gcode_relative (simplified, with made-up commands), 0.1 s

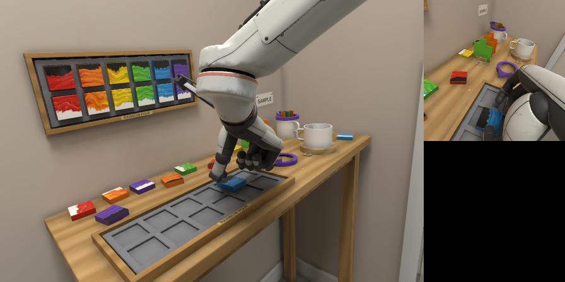R 528 50 47, 39 13 -91, 32 -95 0, 31, tips 23 30 159, 22 103 160, 9 62 105, -14 57 94, -31 55 84. Base. Camera 44 326 280, 87 -42 -26, -45 -89 -10

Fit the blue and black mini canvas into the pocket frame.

G91 G1 X2.0 Y0.2 Z-4.3 A0.0 B0.0 C0.0 S30.9
